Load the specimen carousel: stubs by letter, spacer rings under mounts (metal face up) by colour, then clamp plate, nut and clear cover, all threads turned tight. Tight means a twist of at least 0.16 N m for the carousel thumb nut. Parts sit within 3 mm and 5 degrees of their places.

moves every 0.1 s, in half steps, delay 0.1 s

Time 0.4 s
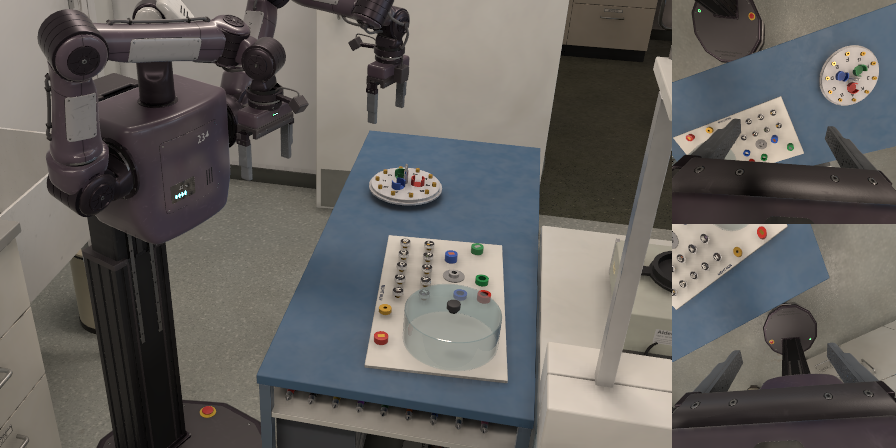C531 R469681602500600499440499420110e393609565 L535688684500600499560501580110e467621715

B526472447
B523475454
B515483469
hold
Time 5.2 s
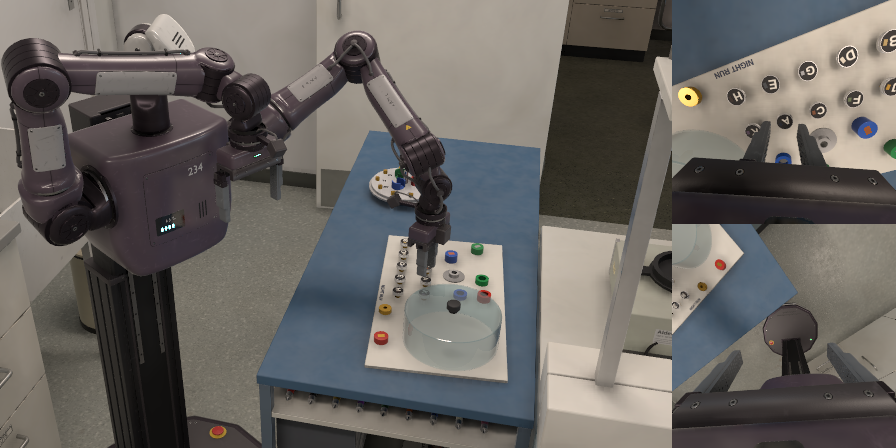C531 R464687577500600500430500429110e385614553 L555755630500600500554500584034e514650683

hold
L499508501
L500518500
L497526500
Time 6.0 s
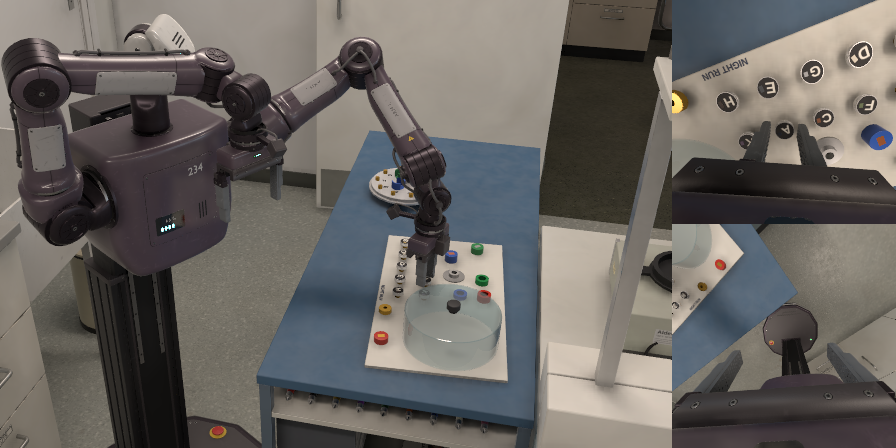C531 R464687577500600500430500429110e385614553 L555763631500600500554500584034e516653682

hold
hold
L497496500500500500466
hold
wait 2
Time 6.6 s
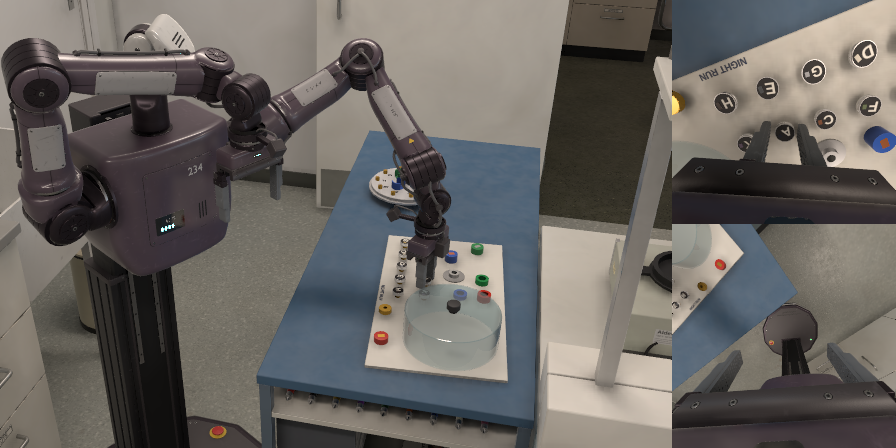C531 R464687577500600500430500429110e385614553 L555764630500600500554500584034e517653681

hold
hold
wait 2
L497478500
L497458506
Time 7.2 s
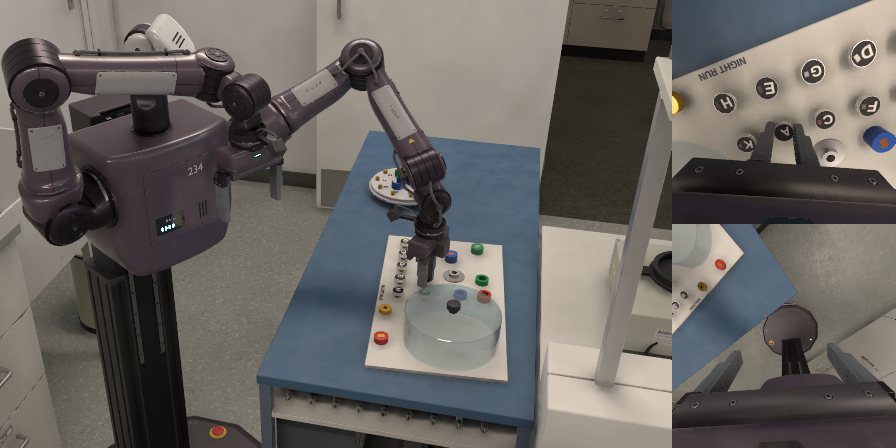C531 R464687577500600500430500429110e385614553 L555763631500600501554500584023e516653682

L499450524
L502452547500502500500e471484530
L509462572500506500500e465484539
L512470592500506500500e461486543
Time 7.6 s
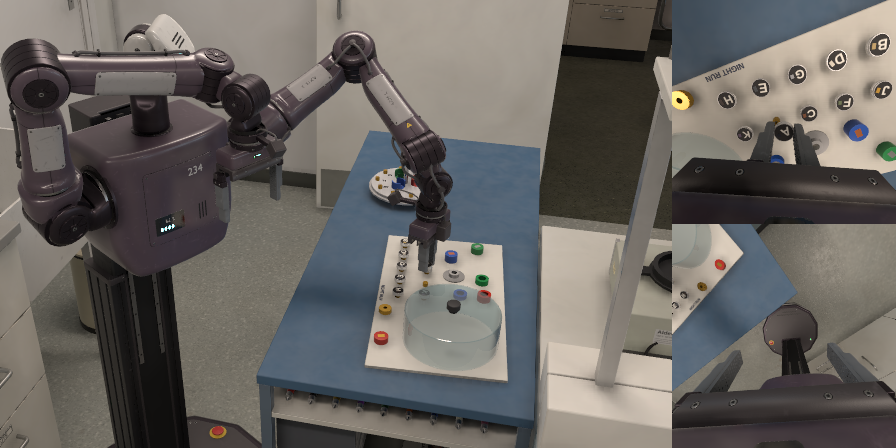C531 R464687577500600500430500429110e384614553 L556753637500600500556500583023e509649690

L512478600500506500500e461486538
L511484602501508501500e462484528
L512488603503508500500e468484519
L513492602501508499500e472486515
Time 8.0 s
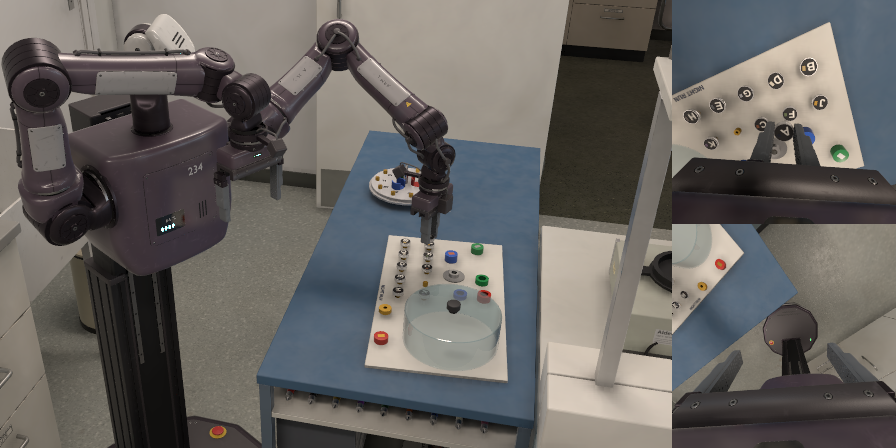C531 R464687578500600500430500429110e385614553 L559749660500600499560501580023e500646697

L512496603500508500500e476488510
L512498603500506500500e483490506
L513498602501506499500
L513500602501508499500
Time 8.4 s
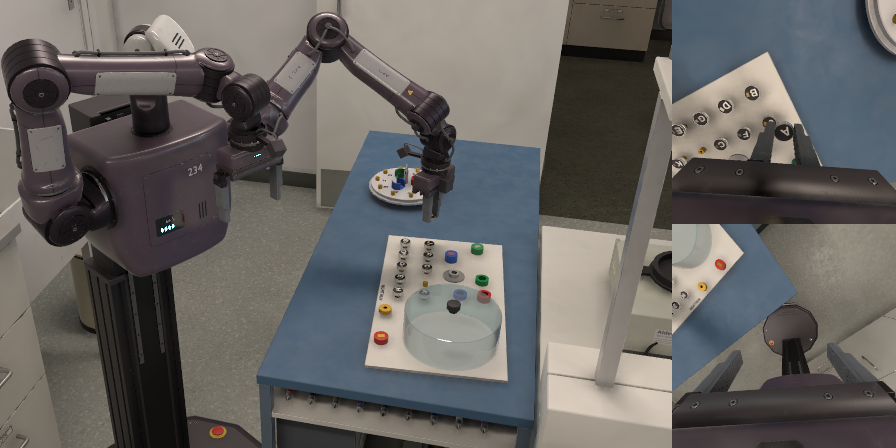C531 R464687577500600500429500429110e384615553 L562749680499600499564501577023e496644699

L511502602500508500500
L511502602501506499500
L512504600501506499500
L512506600500508500500
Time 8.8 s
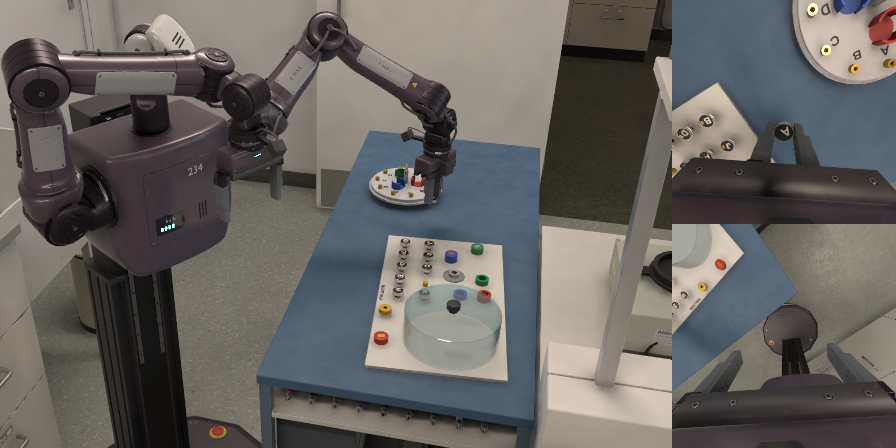C531 R464687577500600500430500429110e384614553 L565750705500600500569500573023e496645700

L512506603500508500500
L513506602501508499500
L512506595501506499500
L509508583501506499500
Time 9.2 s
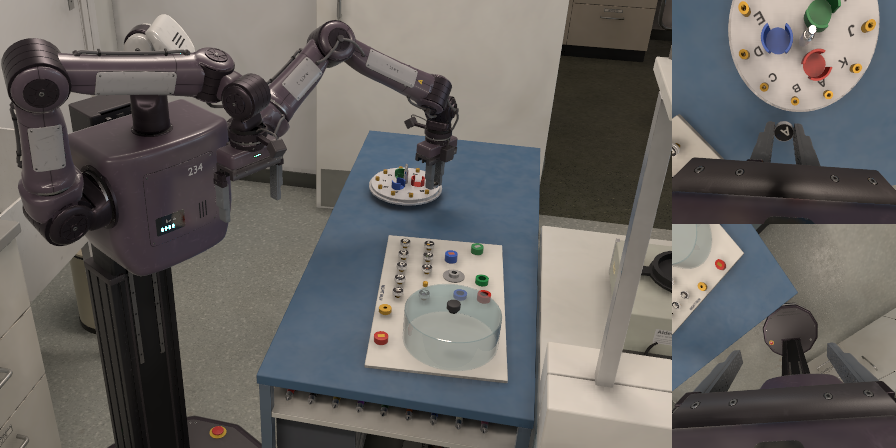C531 R464687577500600500430500429110e384614553 L569751725500600499573501569023e500649700

L504508565501506499500
L502504544
L500500523
hold
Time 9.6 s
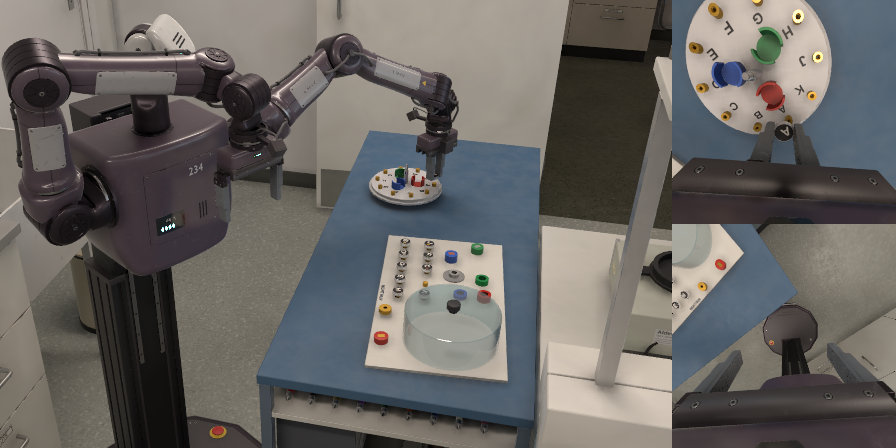C531 R464687577500600500430500429110e384614553 L571753741500600500575500566023e504657701

hold
hold
L497504497
L497512497
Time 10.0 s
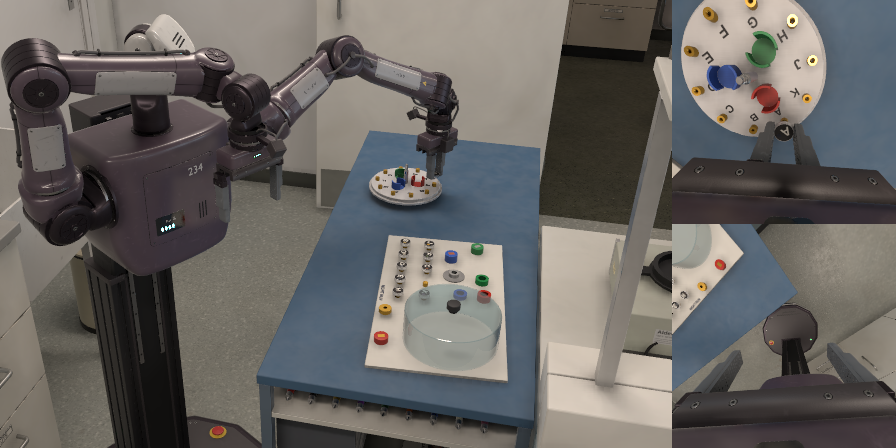C531 R464687577500600500430500429110e384614553 L571753741500600500575500566023e504657701

L497516500500502500500
L497516500
L497514500
L496512499
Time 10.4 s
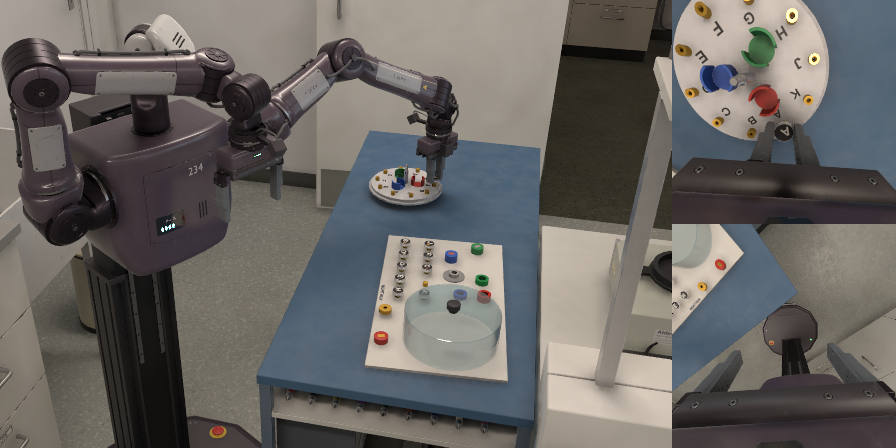C531 R464687577500600500430500429110e384614553 L571757741500600500576500565023e505659702

L496506499
hold
hold
L496500499500500500511
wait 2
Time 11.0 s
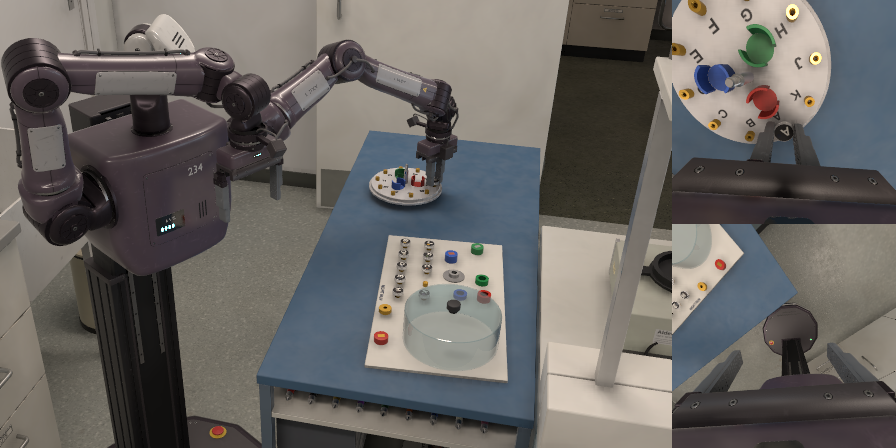C531 R464687577500600500430500429110e384614553 L571758741500600500576500565023e505660702

hold
hold
L497498500
L497494500
L496480499
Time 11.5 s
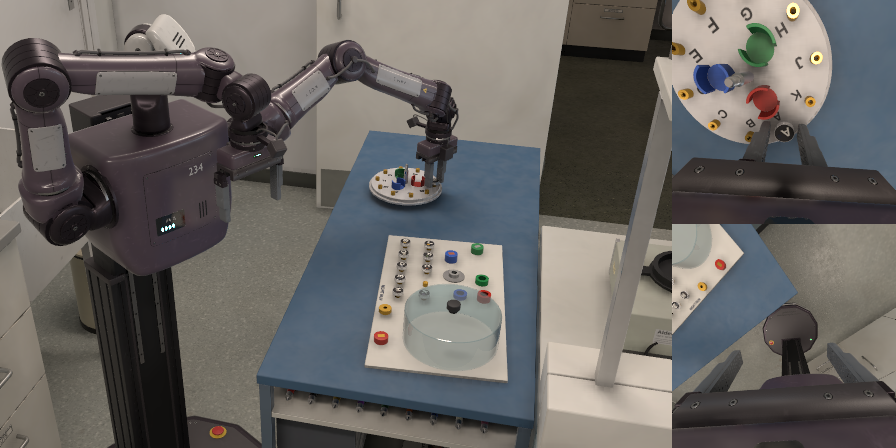C531 R464687577500600500430500429110e384614553 L571759741500600500576500565034e505660702

L494464494500502500500
L490462479500514500500
L482470461500528500500
L473480435500536500500e478450485
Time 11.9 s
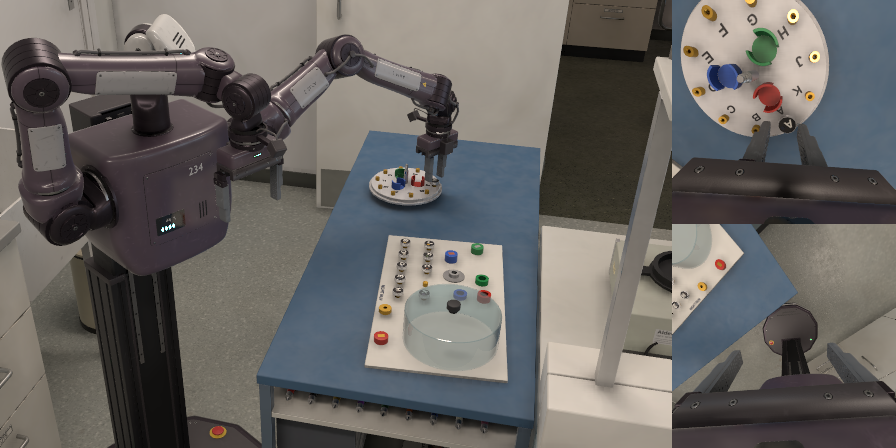C531 R464687577500600500430500429110e384614553 L570753738500600500580500560034e502653700

L469488417500538500500e474448484
L466494409500536500500e473454485
L463500406500536500500e477462486
L463504406499536501500e480468486
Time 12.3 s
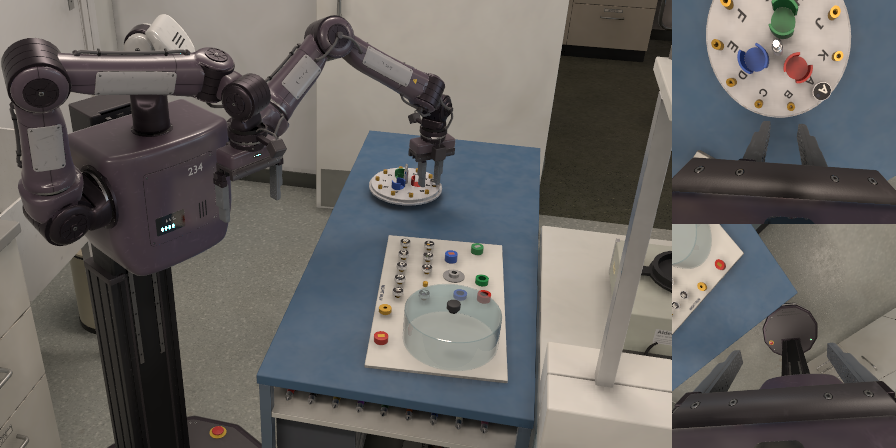C531 R464687577500600500430500429110e384614553 L563751719500600501594500535034e495641697

L463506406497536500500e484474485
L464508407499536499500
L466510406500536500500
L466510406500536500500
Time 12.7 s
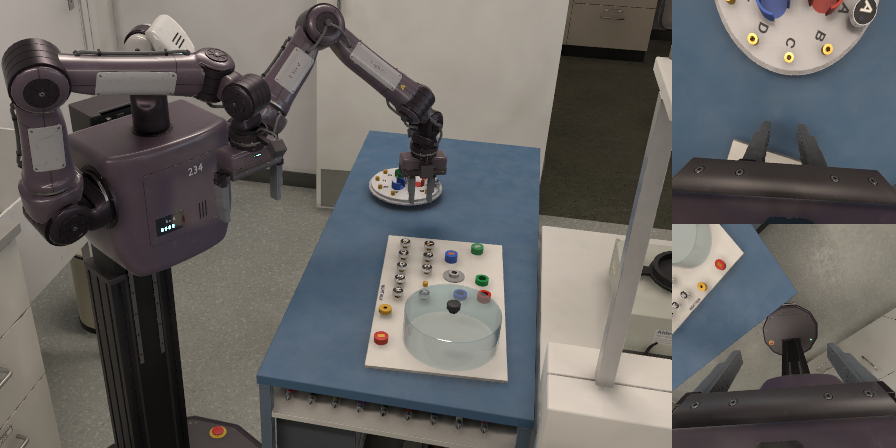C531 R464687577500600500430500429110e385615553 L557752701500600500599500511034e492637694

L463512409499536501500e500496497
L464512413499536501500e503506506
L469512423500536500500e509508503
L478510442500536500500
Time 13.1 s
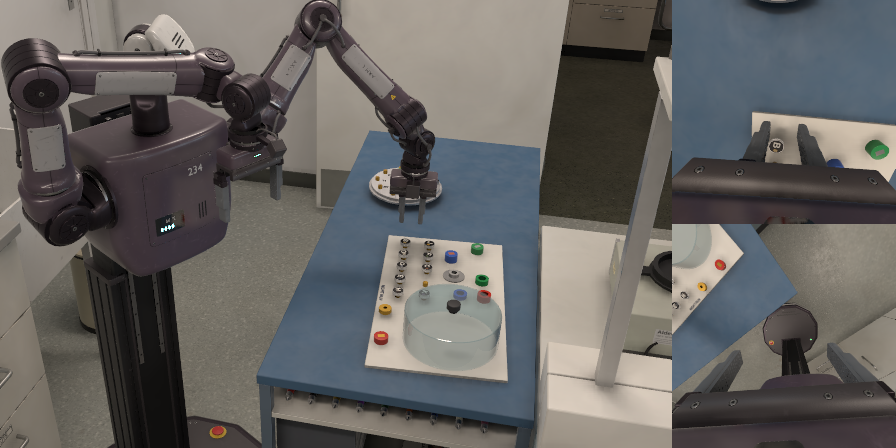C531 R464687577500600500430500429110e385614553 L550755681500600500599500483034e492635693

L485508461499532501500e511508500
L490504479497520500500
hold
hold
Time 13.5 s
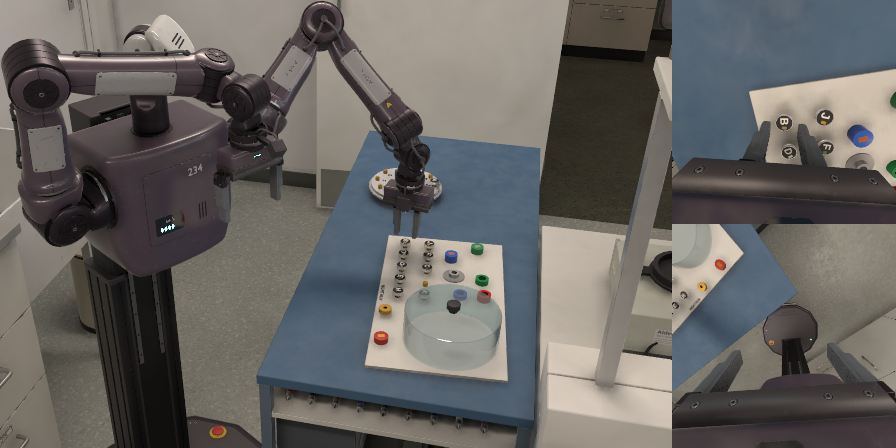C531 R464687577500600500430500429110e385615553 L546757671500600500592500461034e493636693

L497498500
L499500499
L499506499501500499500
L499514501
